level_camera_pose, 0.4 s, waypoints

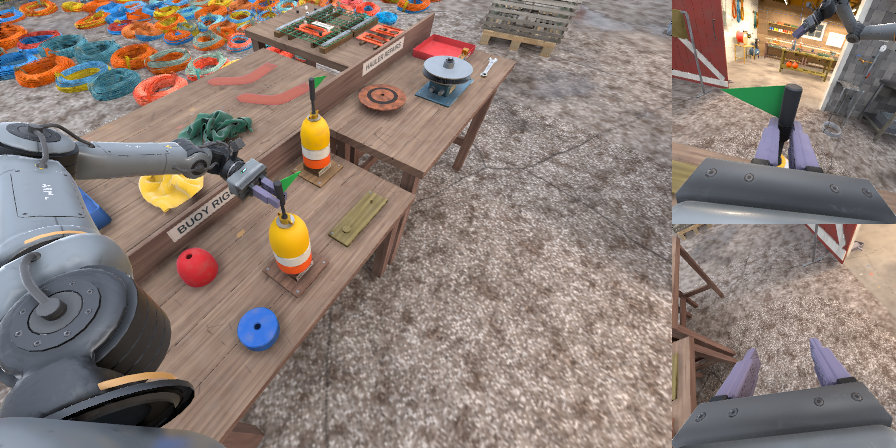R 492 410 56, 54 71 45, 64 0 -77, 70. L -143 546 486, 84 18 -52, -53 0 -85, 18. Base. Head 60 53. Camera 1578, 0 80 60, 100 0 0
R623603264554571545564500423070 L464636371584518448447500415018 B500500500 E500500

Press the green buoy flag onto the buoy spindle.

L464636372583518448447499415000 E499500
